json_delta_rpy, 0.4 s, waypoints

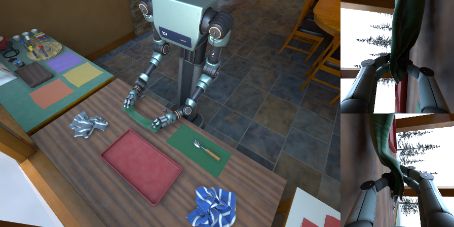R 484 -130 840, 93 35 -8, 9 0 100, 1, tips 0 -8 144, 12 10 146, -12 10 146. L 487 120 840, 92 -39 -8, -9 0 -100, 0, tips 0 7 143, 12 -9 146, -12 -8 145. Base. Camera 897 564 1724, -49 -38 -78, -61 79 0

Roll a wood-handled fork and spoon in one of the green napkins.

{"right": {"position": {"x": -8.4, "y": 2.7, "z": -1.2}, "rotation": {"roll": -0.1, "pitch": 0.9, "yaw": 0.0}, "grip": 0.00, "thumb": {"thumb_x": 0.0, "thumb_y": 6.9, "thumb_z": -3.2}, "index": {"index_x": 0.0, "index_y": -7.7, "index_z": -3.2}, "middle": {"middle_x": 0.0, "middle_y": -6.4, "middle_z": -3.0}}, "left": {"position": {"x": -8.9, "y": -1.7, "z": -0.8}, "rotation": {"roll": 0.0, "pitch": 0.8, "yaw": 0.1}, "thumb": {"thumb_x": 0.0, "thumb_y": -15.5, "thumb_z": -8.0}, "index": {"index_x": 0.0, "index_y": 14.9, "index_z": -7.0}, "middle": {"middle_x": 0.0, "middle_y": 12.3, "middle_z": -5.6}}}
